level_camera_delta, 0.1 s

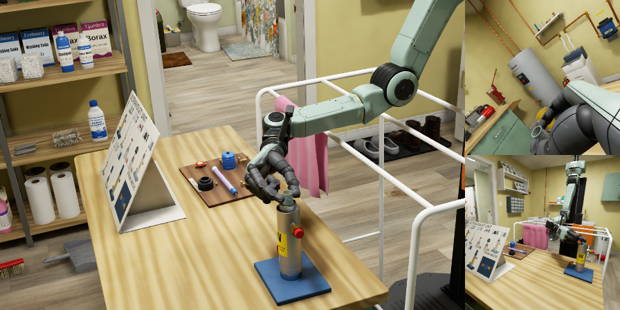R 68 608 1097, 46 29 -84, -88 0 -48, 9, tips 20 37 149, 21 76 150, 8 54 76, -14 52 67. Camera 830, -3 42 91, 100 8 0

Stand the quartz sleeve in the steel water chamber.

R500500500500500500503t501498500i500502500m500500500r500500500
